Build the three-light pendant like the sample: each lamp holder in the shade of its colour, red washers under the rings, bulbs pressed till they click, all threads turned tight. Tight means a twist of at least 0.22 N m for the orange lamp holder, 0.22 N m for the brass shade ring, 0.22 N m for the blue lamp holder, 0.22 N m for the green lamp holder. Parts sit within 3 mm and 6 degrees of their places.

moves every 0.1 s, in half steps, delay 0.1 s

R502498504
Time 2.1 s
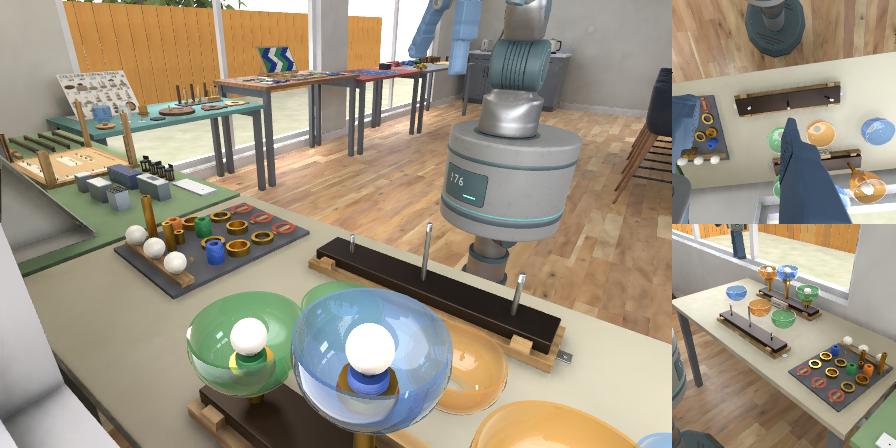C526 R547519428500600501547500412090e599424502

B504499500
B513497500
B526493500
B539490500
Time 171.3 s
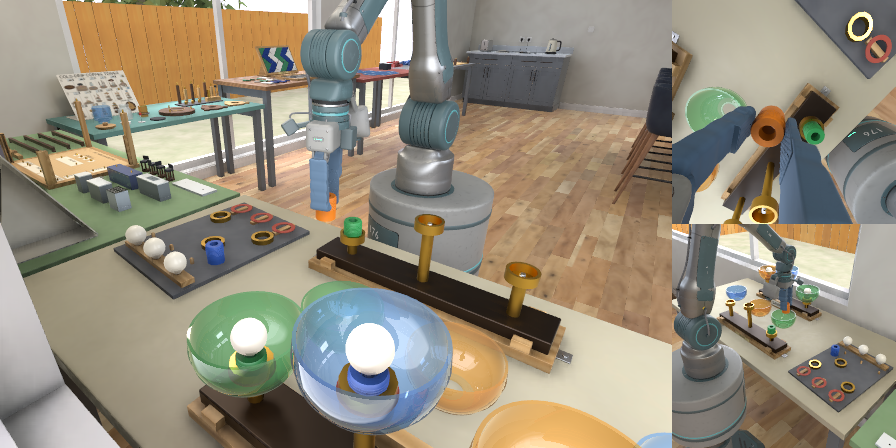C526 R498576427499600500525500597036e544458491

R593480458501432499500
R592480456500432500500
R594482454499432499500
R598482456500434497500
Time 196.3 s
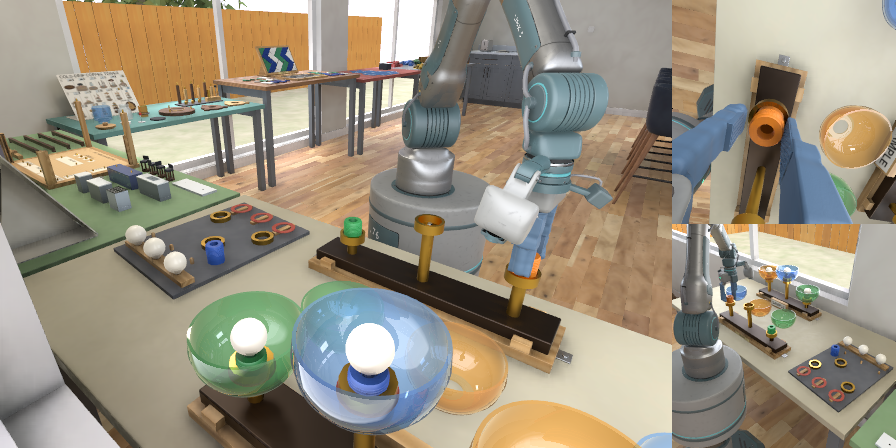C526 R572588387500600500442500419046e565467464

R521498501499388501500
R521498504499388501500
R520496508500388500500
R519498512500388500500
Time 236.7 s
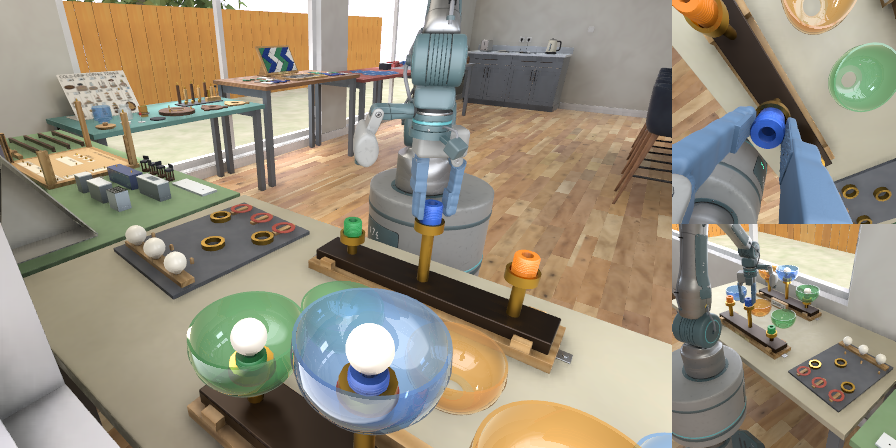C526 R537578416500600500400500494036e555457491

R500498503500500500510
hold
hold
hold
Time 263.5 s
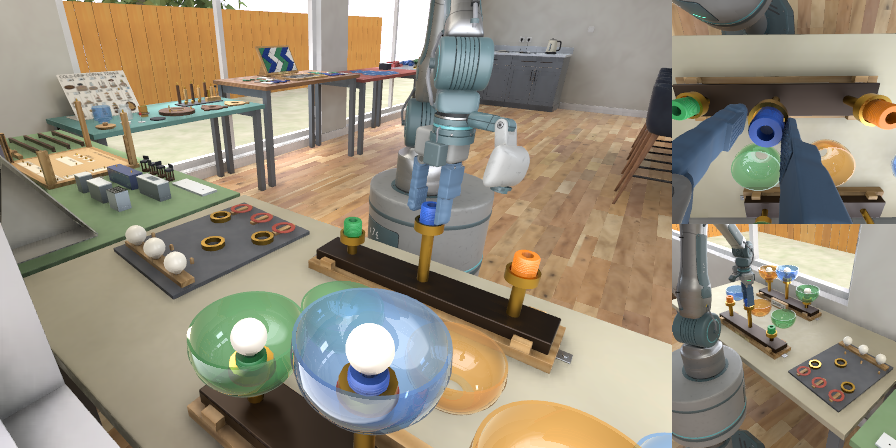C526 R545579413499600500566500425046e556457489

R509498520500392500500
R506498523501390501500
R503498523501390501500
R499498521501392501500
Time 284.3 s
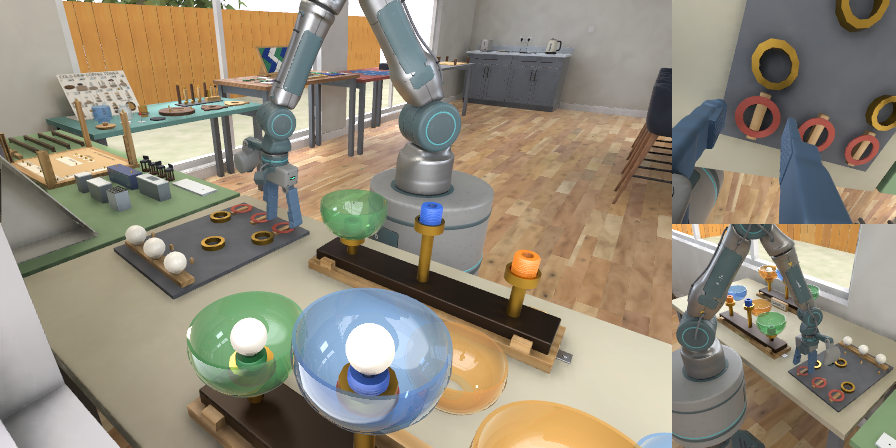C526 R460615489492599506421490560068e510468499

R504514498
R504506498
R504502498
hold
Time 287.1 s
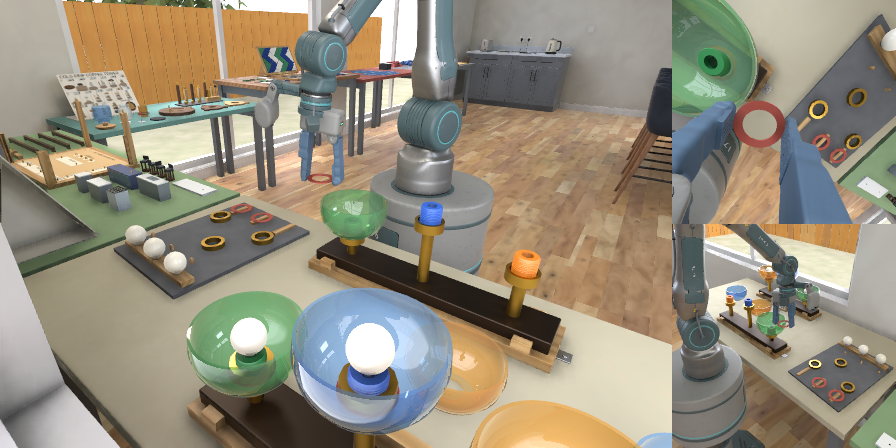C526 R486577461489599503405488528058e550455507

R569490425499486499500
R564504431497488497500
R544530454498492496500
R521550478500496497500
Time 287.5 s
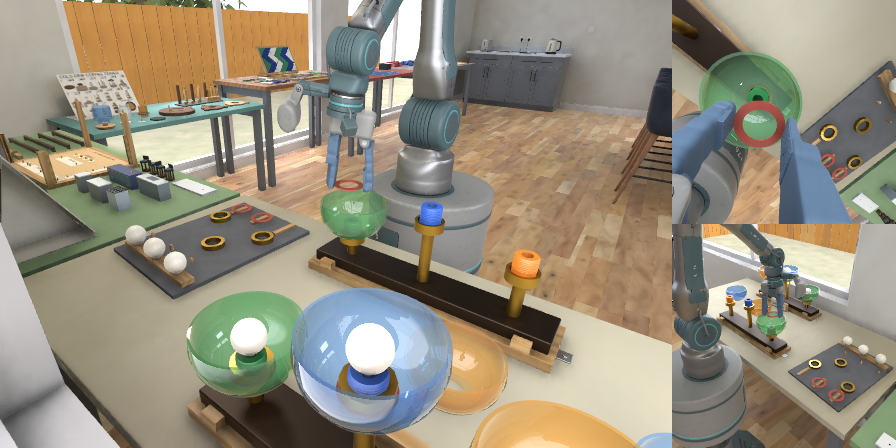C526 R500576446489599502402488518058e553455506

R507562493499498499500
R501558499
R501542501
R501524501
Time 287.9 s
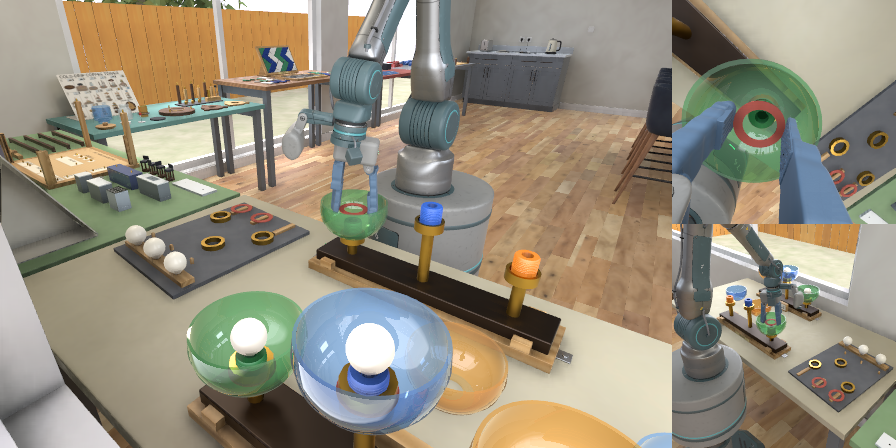C526 R501589444490599502402490517058e548456497

R503510503
R503504503
R500502503
hold
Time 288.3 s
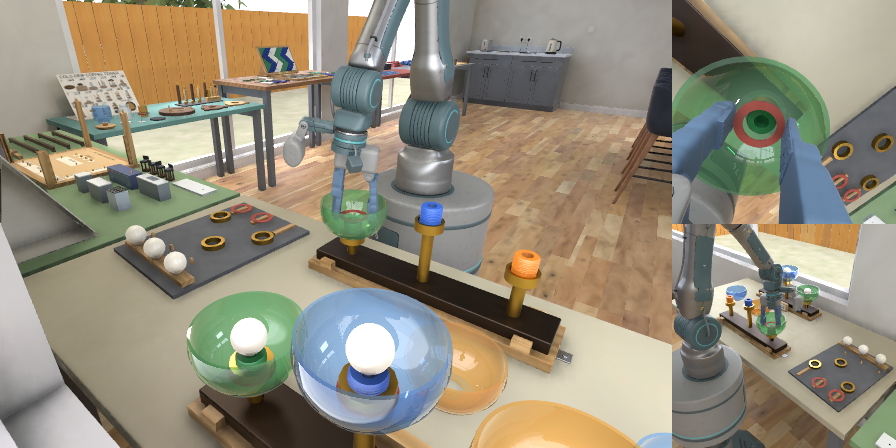C526 R501592444490599502402489517058e546457495

R501500501
hold
hold
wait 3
R499496504
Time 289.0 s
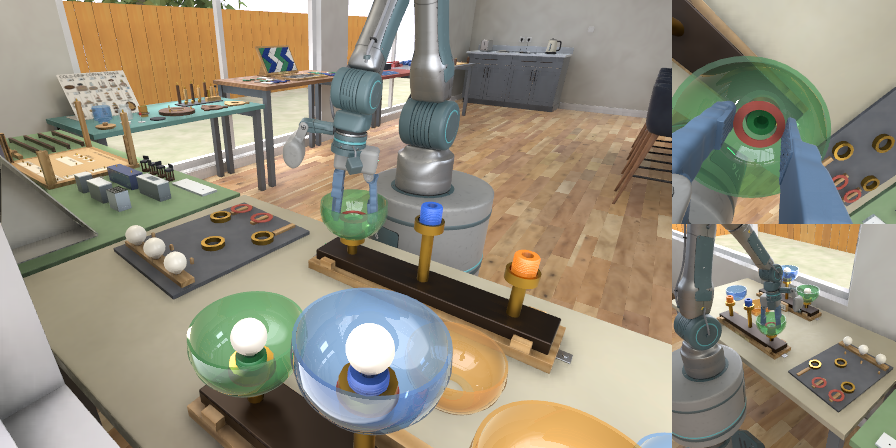C526 R501592444490599502402489517058e546457494

hold
R500498503
hold
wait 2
R501502501
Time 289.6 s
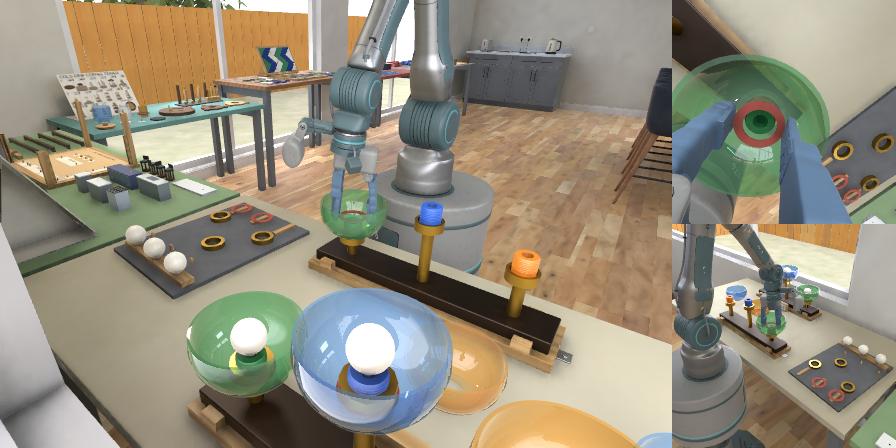C526 R501592444490599502402489517058e546457495

R500506500
R500508500
R501506501
R501506501
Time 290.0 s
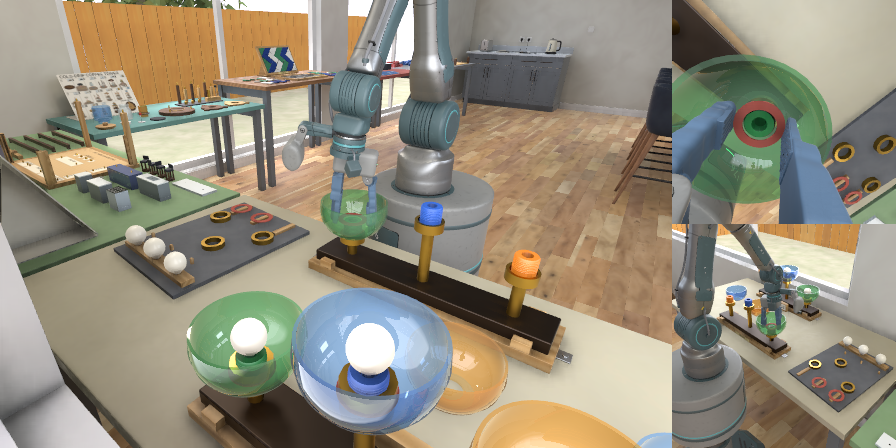C526 R501594444490599502402490517058e545457493

R501508501
R501508501
R501508501
R501508501
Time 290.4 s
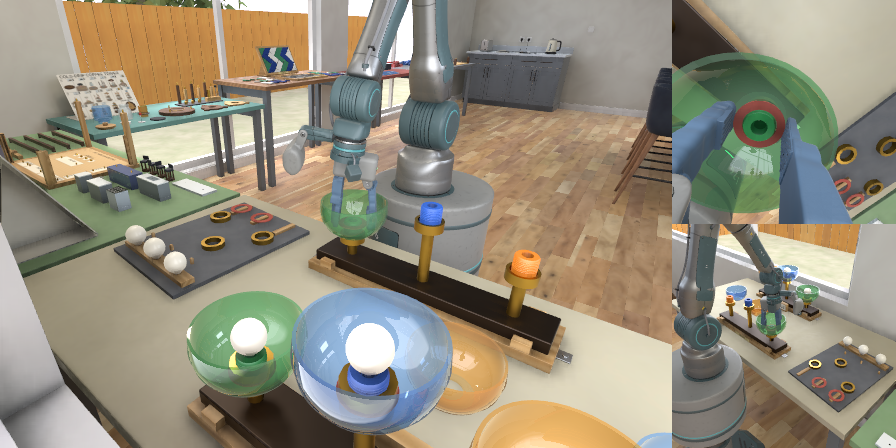C526 R501596444490599502402489517058e544458492

R500508503
hold
hold
R501498501
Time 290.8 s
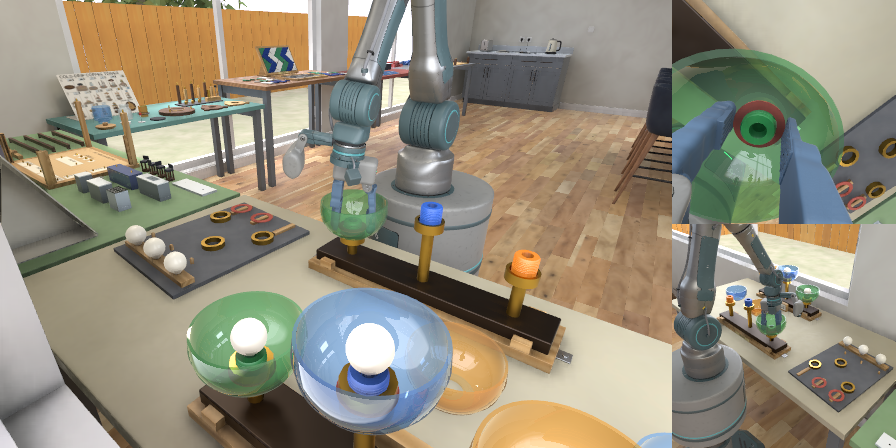C526 R501597444490599502402490517058e543458490

hold
R501498501500500500510
R501498501500500500506
hold
hold
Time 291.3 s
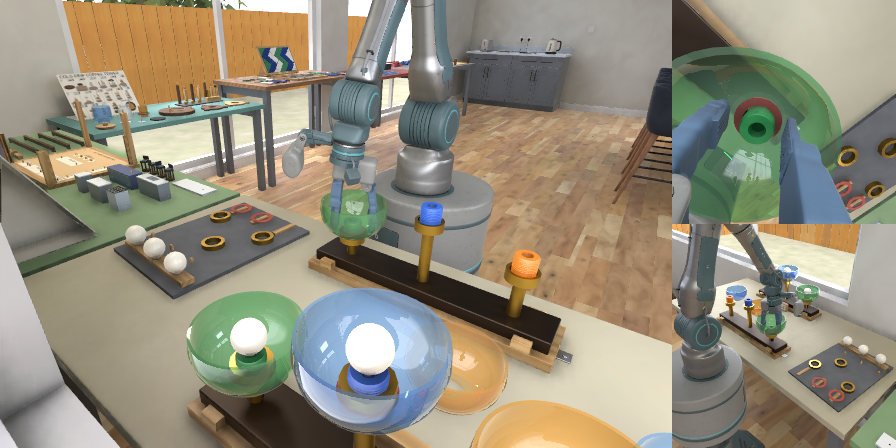C526 R500597444490599502402489517066e543458490

hold
hold
hold
hold
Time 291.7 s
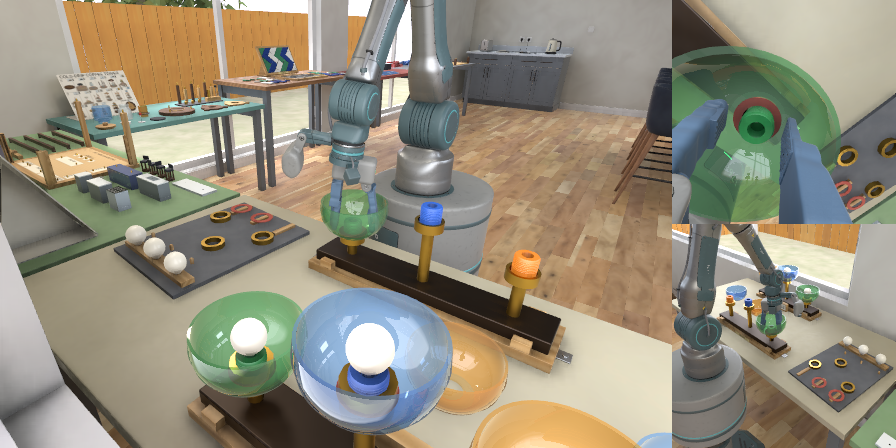C526 R501597444490599502402490517064e543458491

hold
hold
R501494501
R501474501
R500448503
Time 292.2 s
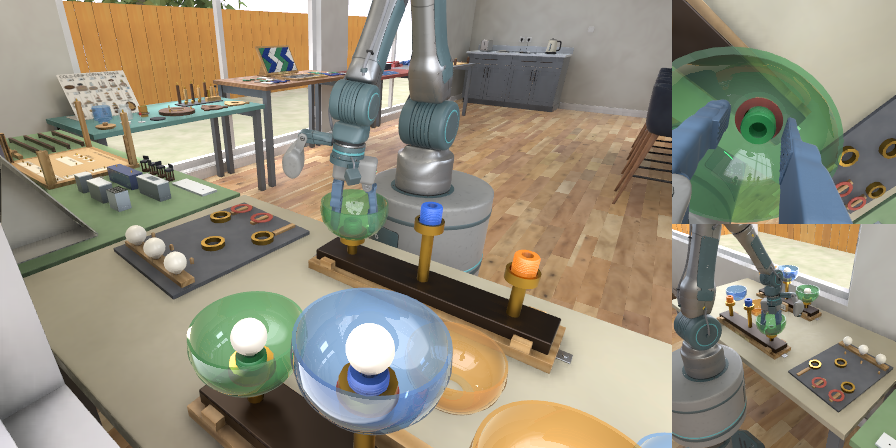C526 R501597444490599502402490516064e543458491

R500420503
R499402504500496500500
R489406509500478500500
R473424516500458500500
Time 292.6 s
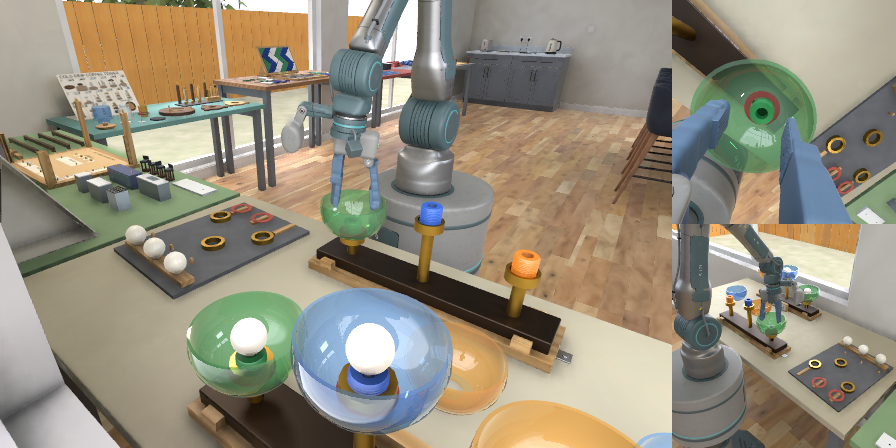C526 R501582444490599501402489515064e550455501

R451458525501444499500
R434490531501436499500
R430514533503434500500
R436524532501432501500
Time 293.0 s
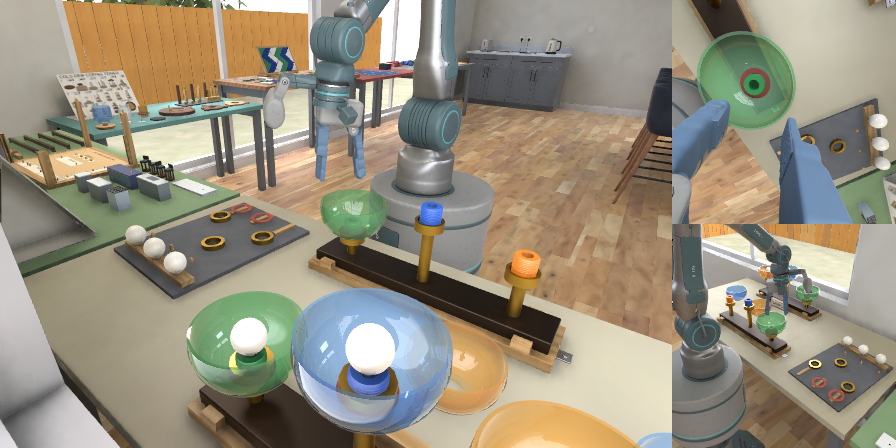C526 R491572449491600497403491477064e552455506

R443528531501430501500
R447530529501430501500
R448532528501432501500
R447534527501432501500
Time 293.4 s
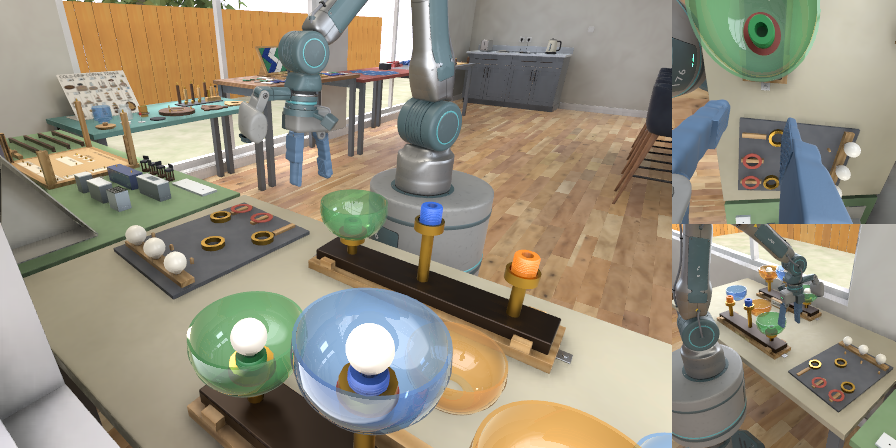C526 R478578455494600494428492431064e543456502

R451538525501430501500
R455542524501430501500
R458550523501432501500
R462558522501432501500
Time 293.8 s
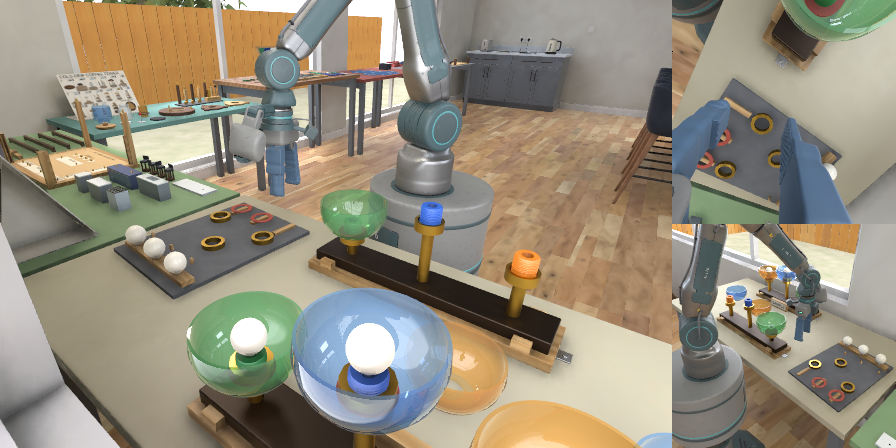C526 R466587460498600492472492404064e531459499

R466568518501432501500
R475576515503434503500
R483572509503444503500
R493560504501458501500
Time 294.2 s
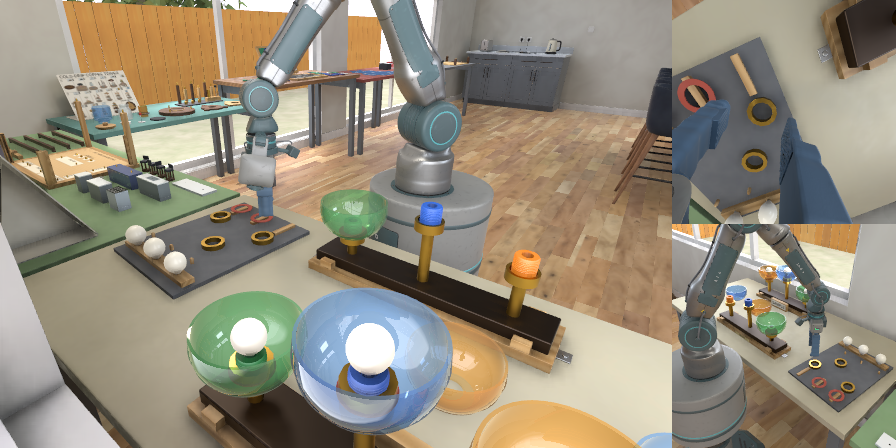C526 R459602464502600493522493403064e516466494

R500542503500478500500
R503524503
R503510500
R503506500
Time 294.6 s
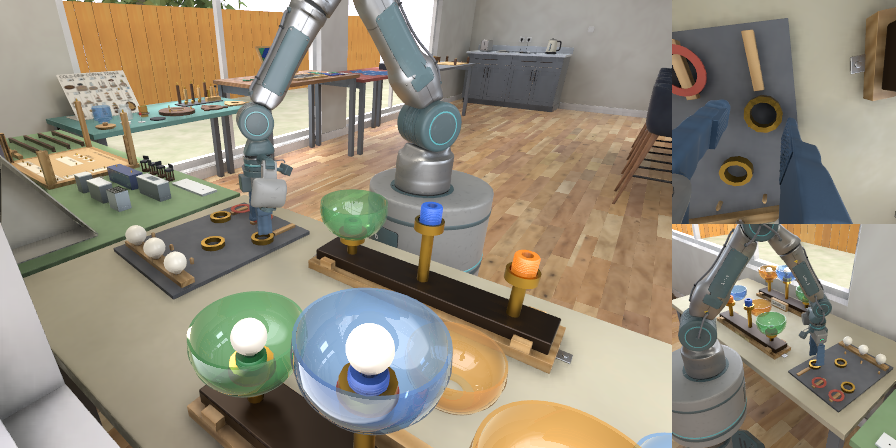C526 R458612465503600494541493409064e508471491

hold
R501500501
hold
hold
hold
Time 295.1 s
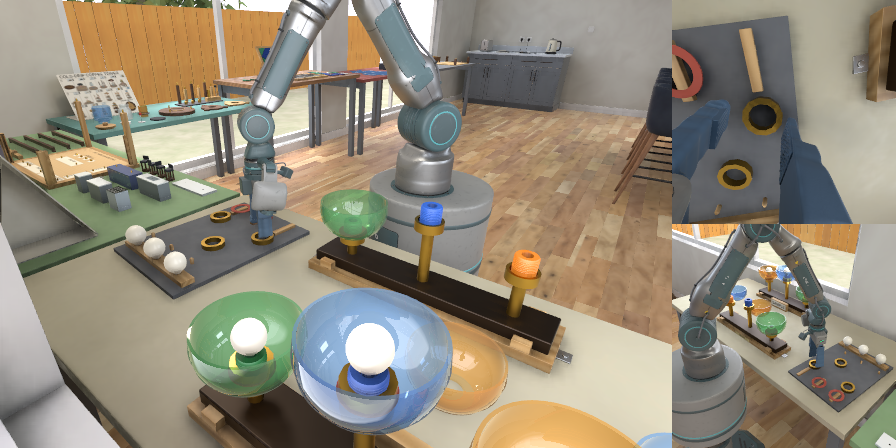C526 R458614465503600494541493409064e507472491

hold
hold
R501498499
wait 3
R503514500
R501530499
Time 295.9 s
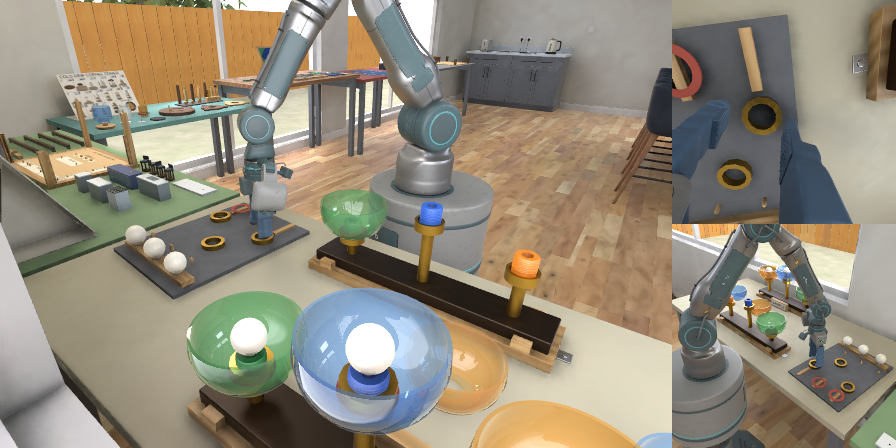C526 R458614464503600494541493409064e507472491

R500530500
R500518503
R502508504
R502504504
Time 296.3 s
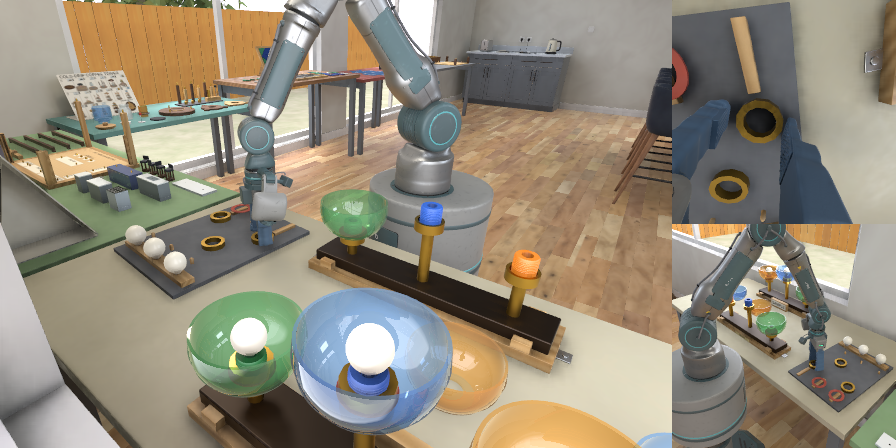C526 R458619464503600494541493409064e503475489

hold
hold
hold
R501498501501500501481
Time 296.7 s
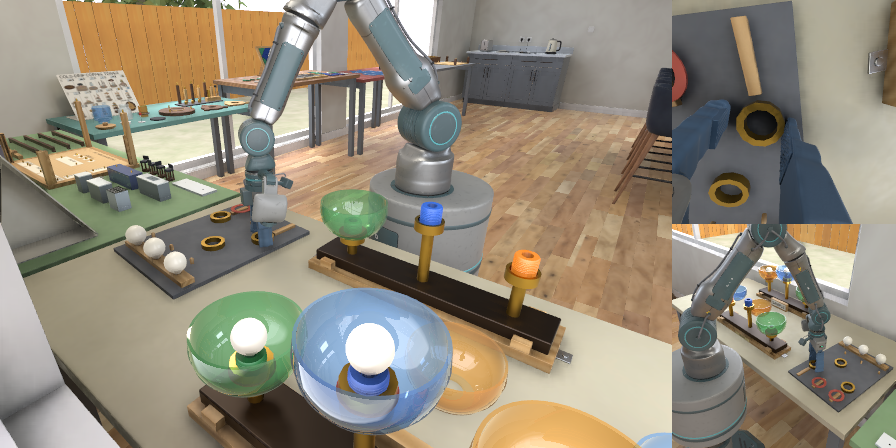C526 R458620465503600494541493409064e503475489

hold
hold
hold
hold
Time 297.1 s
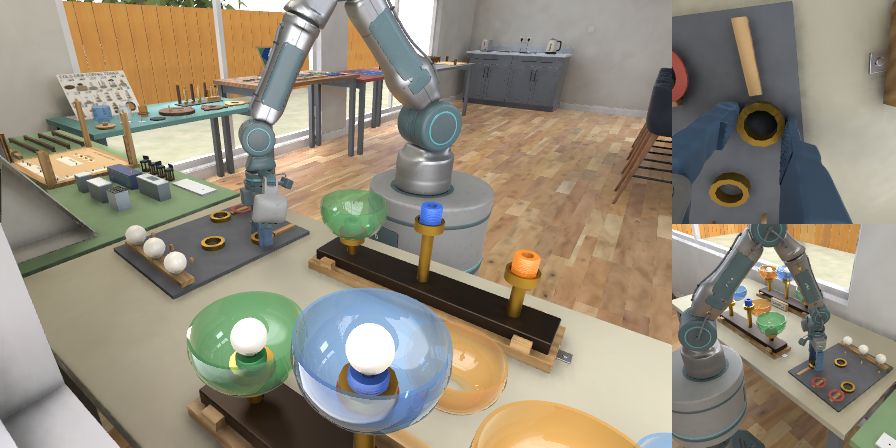C526 R458620465502600494541494409055e503475489

hold
R501486499500494500500
R503466500500486500500
R504444501500470500500
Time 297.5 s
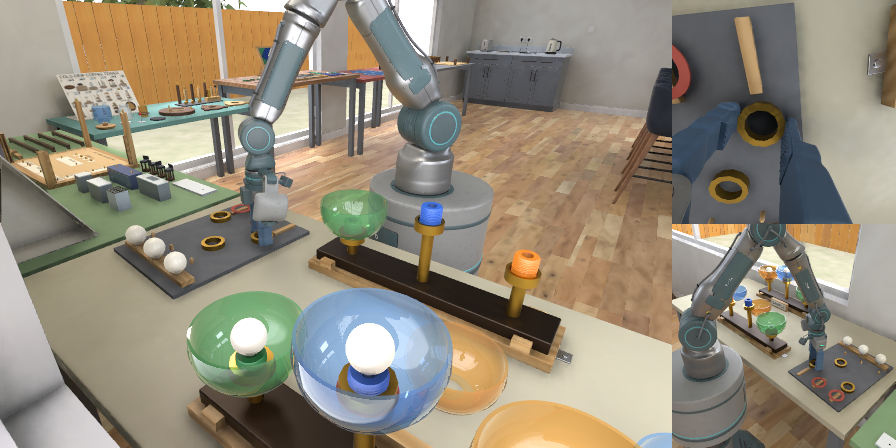C526 R457619465502600495543494410054e504475489

R504430501500450500500
R507424498500436500500
R510428498501430499500
R513434498501430499500
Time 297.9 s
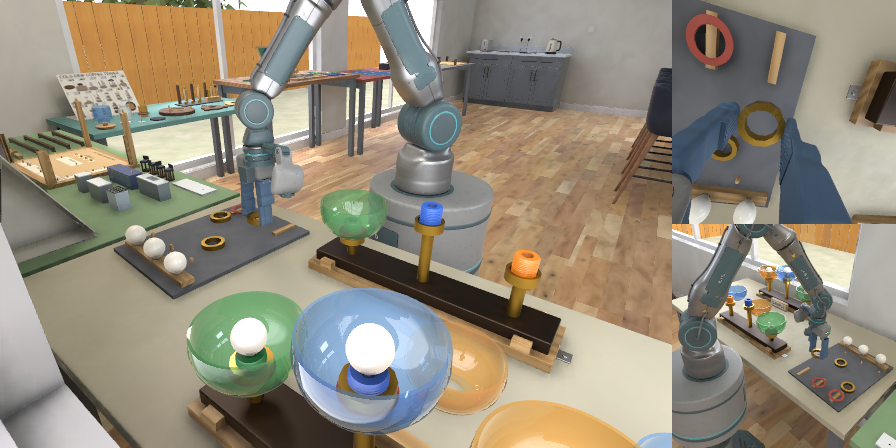C526 R459604465504600495575494434054e512468493

R514440497501432499500
R517442497500432500500
R518444495500430500500
R520448494501430501500
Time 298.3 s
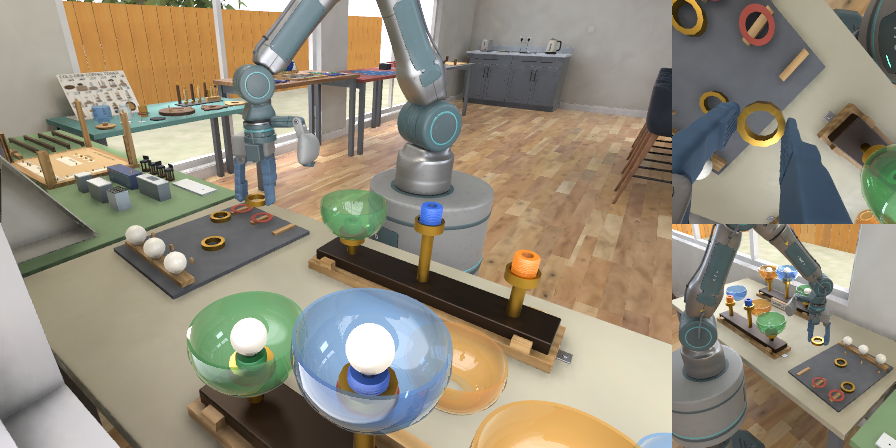C526 R461591464506600498598494481054e521464496

R524452492503430500500
R527454492501430499500
R529456489500432500500
R532460489500432500500
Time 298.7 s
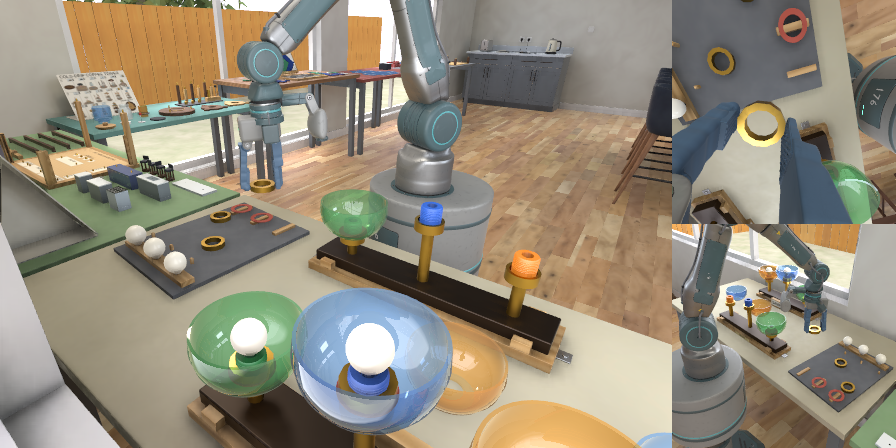C526 R466581462506600502594494534054e529460497

R537464488500430500500
R539468488500430500500
R544472486500430500500
R545476485501432499500
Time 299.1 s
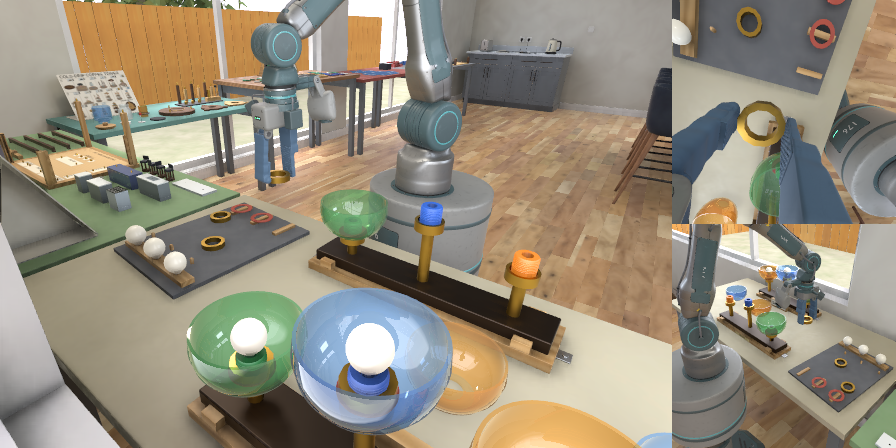C526 R474574459504600505564494577054e538457500

R546480483500432500500
R548484482500430500500
R551486482500430500500
R553488482500432500500
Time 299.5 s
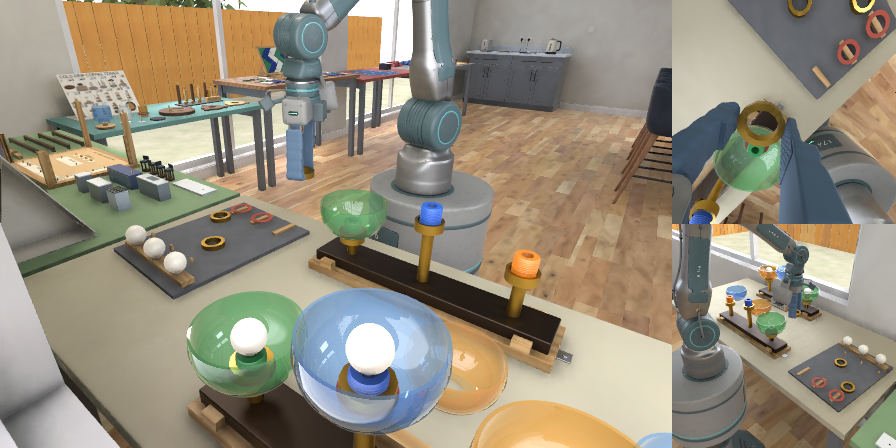C526 R484570455501600506516494599054e546456503

R556492482500432500500
R559500479500430500500
R559508476500430500500
R553528479499434499500
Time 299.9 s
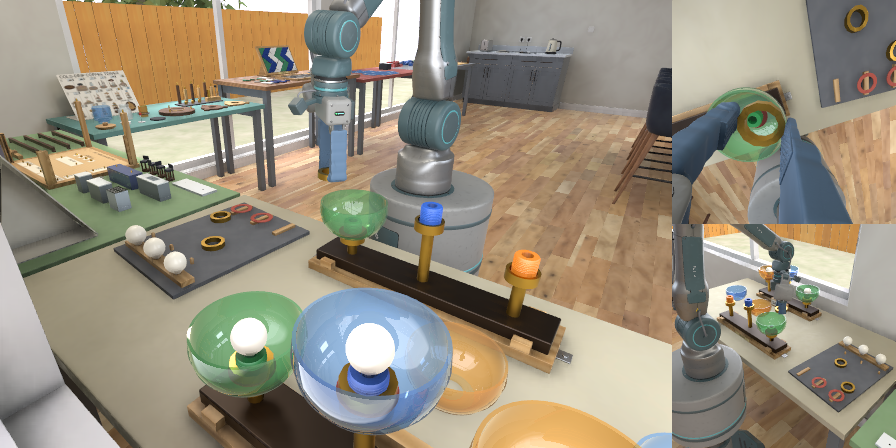C526 R496570451497600506463493593054e552455506

R539556485499438499500
R524572492499454499500
R511572497500478500500
R504556501
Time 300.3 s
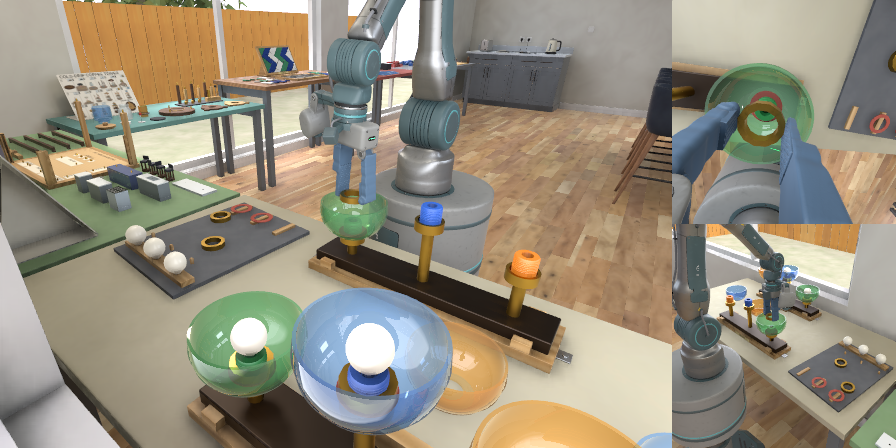C526 R504582448495600505430493571054e551455503

R501536501
R501518501
R502508504
R500502503
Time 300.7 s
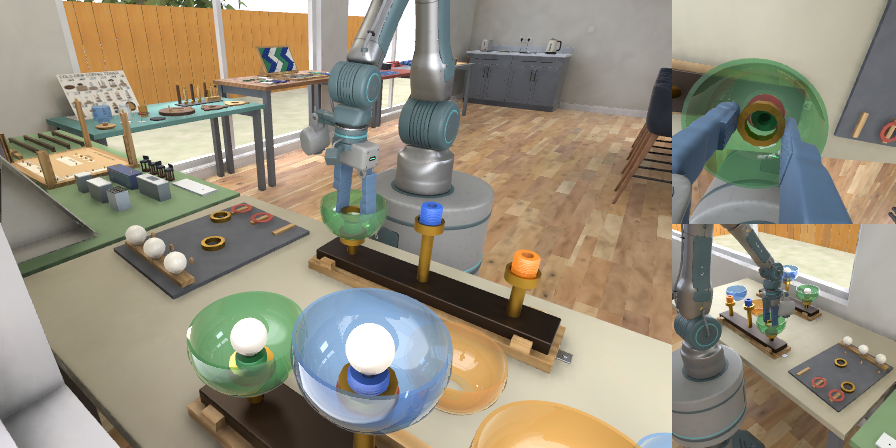C526 R504590448495600505430493571054e547456497

R501500501
R501500501
hold
hold
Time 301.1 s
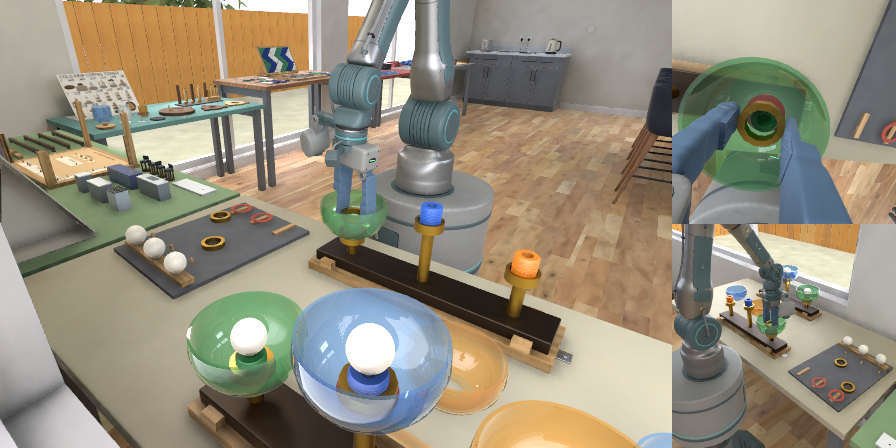C526 R504591448495600505430493571054e546456496

hold
hold
hold
hold
R500498503
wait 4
R500502503
R500506503
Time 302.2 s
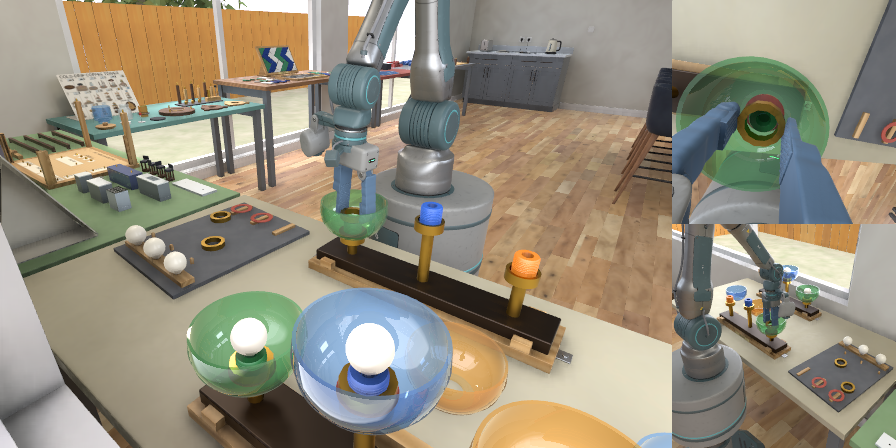C526 R504591448495600505430493571054e546456496

R500506503
R501506501
R501508501
R501508501
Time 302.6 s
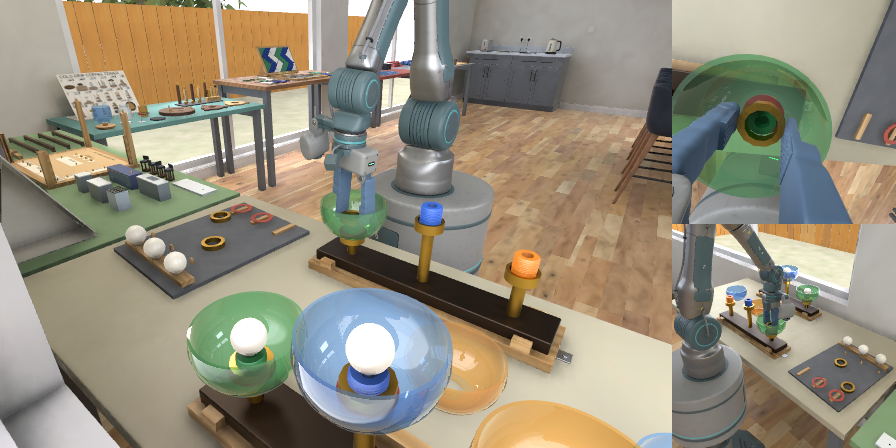C526 R504593448495600505430493571054e545457495

R500508503
R501508501
R501508501
R500506503
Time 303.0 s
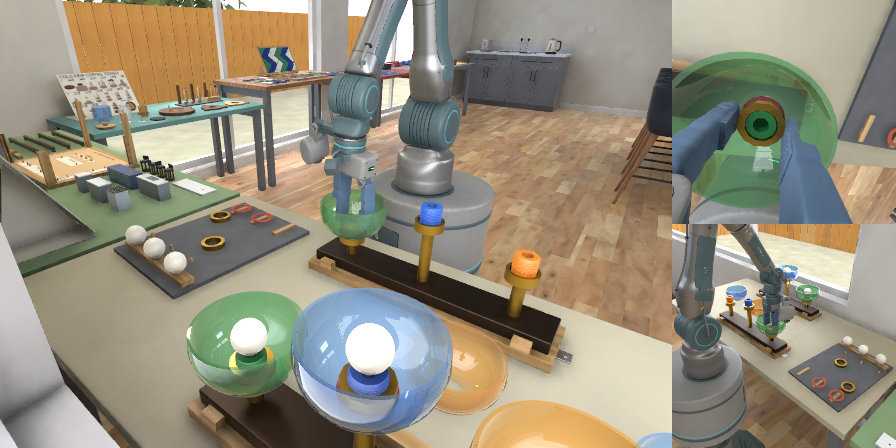C526 R504595448495600505430493571054e544457493

R500506503
R500506503
R500498503
hold
hold
